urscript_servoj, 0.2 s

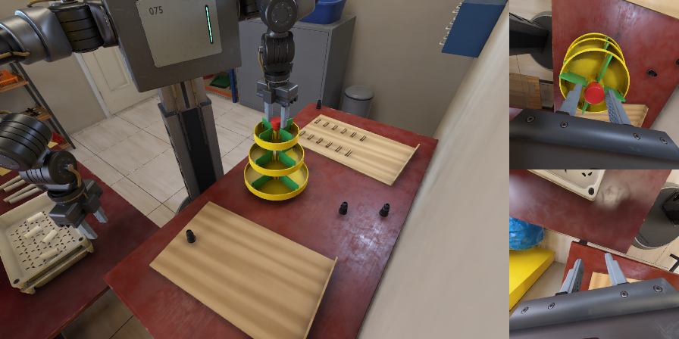R joints 93 63 -119 121 -66 -12 -88, 384 -405 140, 0 0 -100, -81 59 0, 40. L joints 109 21 -112 134 -67 3 -51, 380 156 262, 0 0 -100, 94 33 0, 45. Torso joints 791. Base. Camera 938 -217 679, -65 34 -68, 50 87 -5
servoj([1.6173, 1.0963, -2.0690, 2.1170, -1.1598, -0.2157, -1.5441]) # right
rq_move(163) # right
servoj([1.9111, 0.3712, -1.9565, 2.3457, -1.1662, 0.0527, -0.8823]) # left
rq_move(152) # left
set_torso([0.791])
set_base([0.000, 0.000, 0.0000])

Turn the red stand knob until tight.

servoj([1.6186, 1.0968, -2.0684, 2.1178, -1.1611, -0.2148, -1.5433]) # right
servoj([1.9103, 0.3717, -1.9542, 2.3457, -1.1683, 0.0525, -0.3850]) # left
